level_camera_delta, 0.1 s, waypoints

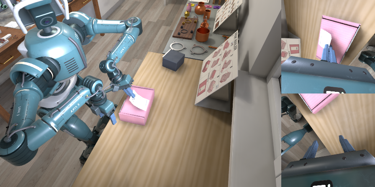R -186 691 486, 9 100 -2, 80 -9 -59, 70. L -83 732 652, 48 87 -13, -83 50 24, 0. Base. Camera 862, -4 74 67, 100 5 0

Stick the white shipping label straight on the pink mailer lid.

R500500501500499500500 L489534504501502500501 B500500500
